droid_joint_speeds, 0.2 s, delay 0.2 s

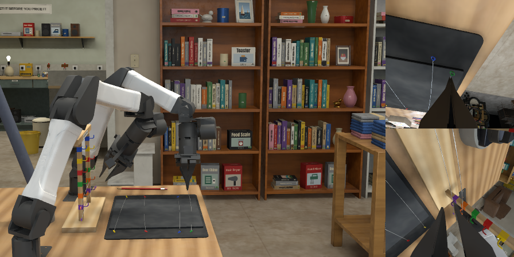R joints 55 30 75 75 47 -31, 186 59 937, -56 39 -73, -81 -6 59, 18. L joints 8 22 96 58 66 -78, 426 219 865, 2 -41 -91, 100 5 0, 0. Camera 431 -1500 1303, 1 99 -14, 100 -1 0

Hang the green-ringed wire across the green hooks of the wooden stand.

[-0.32, 0.20, -0.36, -0.25, 0.32, -0.34, 0.76, 0.02, -0.01, -0.02, 0.07, 0.00, 0.01, 1.00]
